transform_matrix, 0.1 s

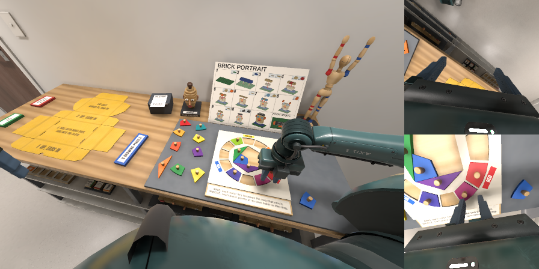R 303 -301 71, 1 -2 -100, -45 -90 1, 28. L 376 383 242, 0 0 -100, 0 100 0, 110. Base. Camera 108 -20 534, 69 -17 -71, -24 -97 0
right matrix: 0.895 -0.445 0.011 0.303 -0.445 -0.895 -0.015 -0.301 0.016 0.009 -1.000 0.071; gripper: 0.028
left matrix: -1.000 0.000 0.000 0.376 0.000 1.000 -0.002 0.383 0.000 -0.002 -1.000 0.242; gripper: 0.110
base: 0.000 0.000 0.000

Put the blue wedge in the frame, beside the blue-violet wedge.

right matrix: 0.895 -0.446 0.002 0.261 -0.446 -0.895 -0.014 -0.361 0.008 0.012 -1.000 0.071
left matrix: -1.000 0.000 0.000 0.375 0.000 1.000 -0.002 0.383 0.000 -0.002 -1.000 0.242
